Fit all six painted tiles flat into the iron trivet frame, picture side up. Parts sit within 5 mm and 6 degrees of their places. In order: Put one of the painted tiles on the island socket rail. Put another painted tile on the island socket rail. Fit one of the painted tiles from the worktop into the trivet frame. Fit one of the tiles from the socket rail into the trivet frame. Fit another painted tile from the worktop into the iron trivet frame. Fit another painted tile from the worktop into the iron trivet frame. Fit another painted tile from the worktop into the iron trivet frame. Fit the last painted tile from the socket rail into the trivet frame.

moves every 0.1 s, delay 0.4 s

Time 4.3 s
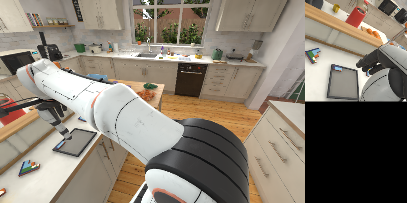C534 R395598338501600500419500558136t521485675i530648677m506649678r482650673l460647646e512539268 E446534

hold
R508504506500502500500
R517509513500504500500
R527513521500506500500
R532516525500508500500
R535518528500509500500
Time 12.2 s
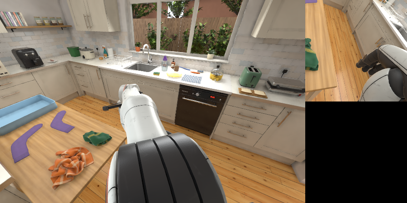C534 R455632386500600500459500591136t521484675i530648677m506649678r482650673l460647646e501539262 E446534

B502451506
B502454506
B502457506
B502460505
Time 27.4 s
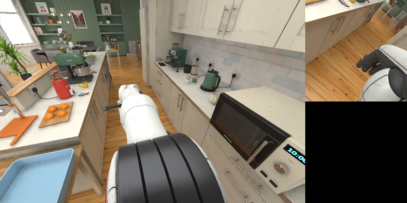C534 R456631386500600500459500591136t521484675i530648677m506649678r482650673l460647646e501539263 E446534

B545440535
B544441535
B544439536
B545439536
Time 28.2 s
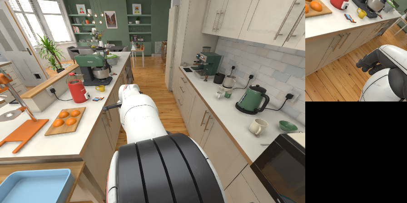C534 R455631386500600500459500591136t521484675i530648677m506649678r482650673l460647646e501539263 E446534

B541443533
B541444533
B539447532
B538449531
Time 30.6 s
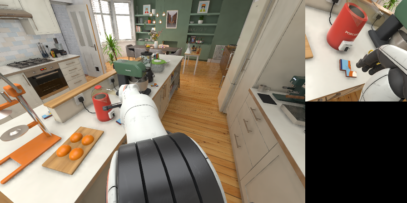C534 R456632386500600499459500591136t521484675i530648677m506649678r482650673l460647646e501539262 E446534

B514447510
B515442510
B516439511
B516438512
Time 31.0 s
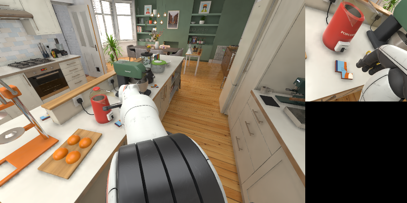C534 R456631386500600500459500591136t521484675i530648677m506649678r482650673l460647646e501539263 E446534

B516438512
B515441511
B514445510
B513452509
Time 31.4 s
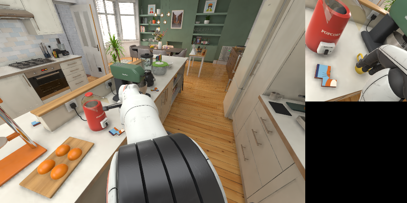C534 R455632386500600500459500591136t521484675i530648677m506649678r482650673l460647646e501539262 E446534

B510462507
B507471505
B504483503
B502493502
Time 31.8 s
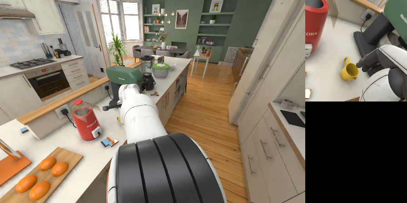C534 R455632386500600500459500591136t521484675i530648677m506649678r482650673l460647646e501539262 E446534

hold
B500499500
B501498500
B501496501
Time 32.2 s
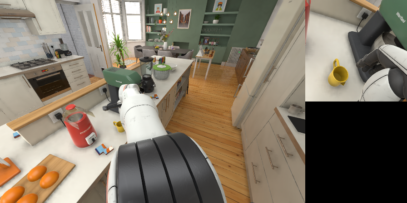C534 R455632386500600499459501591136t521484675i530648677m506649678r482650673l460647646e501539262 E446534

B501495501
B501494501
B502494501
B502493501
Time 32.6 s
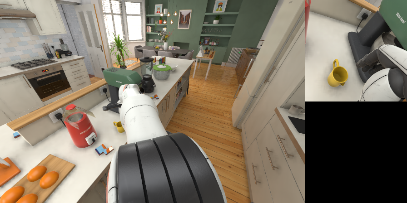C534 R455631386500600500459500591136t521484675i530648677m506649678r482650673l460647646e501539263 E446534

B502492501
B502492502
B502491502
B502491502
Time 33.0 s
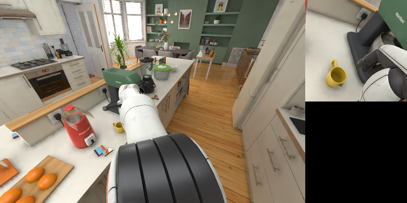C534 R455631386500600500459500591136t521484675i530648677m506649678r482650673l460647646e501539263 E446534

B503490501
B503490502
B503489502
B502490502
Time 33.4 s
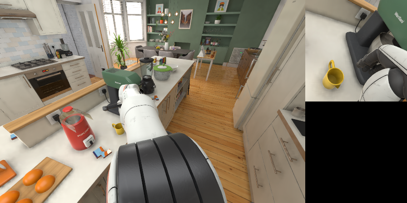C534 R456631386500600500459500591136t521484675i530648677m506649678r482650673l460647646e501539263 E446534

B502490502
B502490502
B503490502
B503490502
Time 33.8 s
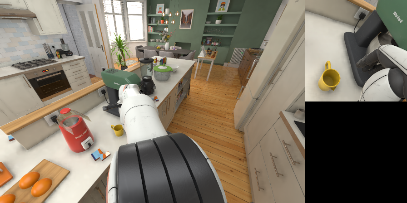C534 R456631386500600500459500591136t521484675i530648677m506649678r482650673l460647646e501539263 E446534

B502491502
B502491501
B502492501
B502492501
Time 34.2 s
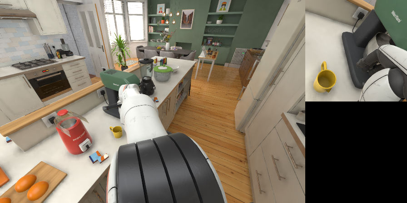C534 R455631386500600500459500591136t521484675i530648677m506649678r482650673l460647646e501539263 E446534

B502493502
B502494501
B501495501
B501496501
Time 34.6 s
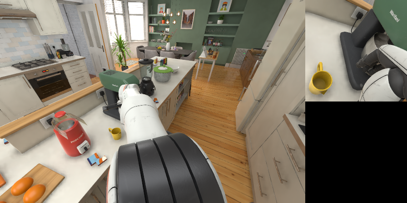C534 R455631386500600500459500591136t521484675i530648677m506649678r482650673l460647646e501539262 E446534

B501497501
B501498500
hold
B500499500
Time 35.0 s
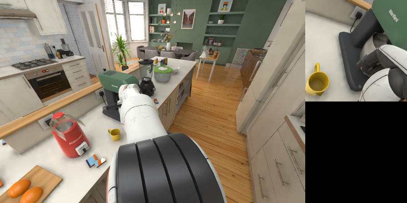C534 R456632386500600500459500591136t521484675i530648677m506649678r482650673l460647646e501539262 E446534

hold
B500498500
B500497501
B501496501
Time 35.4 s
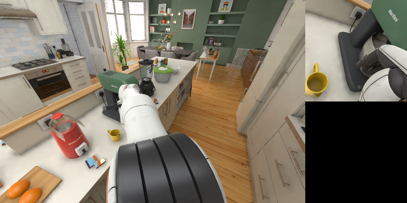C534 R455632386500600500459500591136t521484675i530648677m506649678r482650673l460647646e501539262 E446534

B501496501
B501496501
B501496501
B501495500
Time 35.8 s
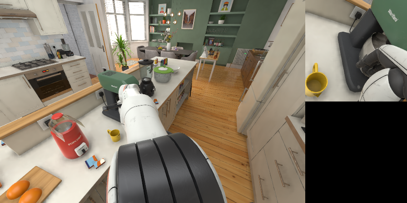C534 R456631386500600500459500591136t521484675i530648677m506649678r482650673l460647646e501539263 E446534

B501495501
B501496501
B501497501
B501497500
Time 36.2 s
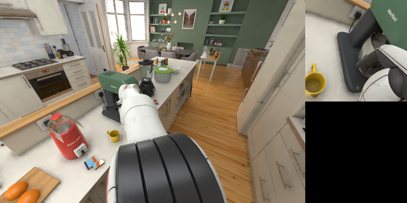C534 R455631386500600500459500591136t521484675i530648677m506649678r482650673l460647646e501539263 E446534

hold
hold
hold
hold
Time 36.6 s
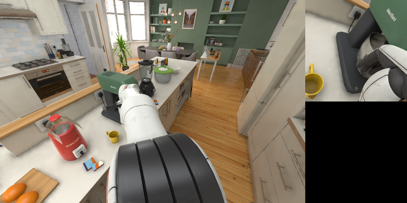C534 R455631386500600500459500591136t521484675i530648677m506649678r482650673l460647646e501539262 E446534

hold
hold
hold
hold
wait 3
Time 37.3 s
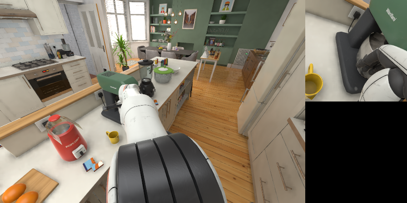C534 R456631386500600500459500591136t521484675i530648677m506649678r482649673l460647646e501539262 E446534

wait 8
Ri498500500m500486500r500495501
Ri495500500m500451489r499467498l501482507
Ri493500499m502423457r502419471l506440504
Ri494500499m503433436r503418436l510413472
Rm504466448r503450428l508433436
Rr501487453l503471440
Rm500497490l501498470
Rm500500493r500501495l500501491
